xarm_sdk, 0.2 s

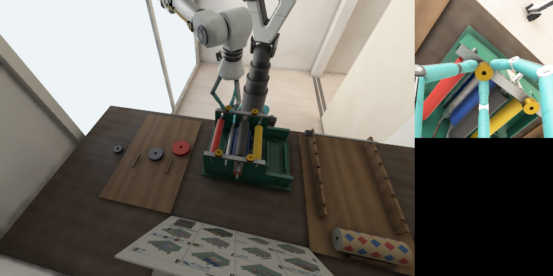R 567 36 148, 0 0 -100, -43 90 0, 20, tips 0 -16 199, 14 8 199, -15 8 199. Base. Camera 1083 241 644, -54 -32 -77, -47 88 -4
arm.set_servo_cartesian([566.6, 36.0, 147.9, -179.7, 0.0, -154.5])
arm.set_gripper_position(98)
arm.move_thumb(0.0, -16.3, 198.7)
arm.move_index(14.3, 8.0, 199.2)
arm.move_middle(-14.7, 8.4, 198.7)
base.move(0.0, 0.0, 0.0)

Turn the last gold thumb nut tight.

arm.set_servo_cartesian([567.0, 36.3, 148.8, -179.8, -0.1, -189.5])
arm.set_gripper_position(25)
arm.move_thumb(0.0, -2.7, 193.7)
arm.move_index(-6.2, -1.4, 191.2)
arm.move_middle(2.8, -3.6, 190.7)
base.move(-0.2, 0.1, 0.0)
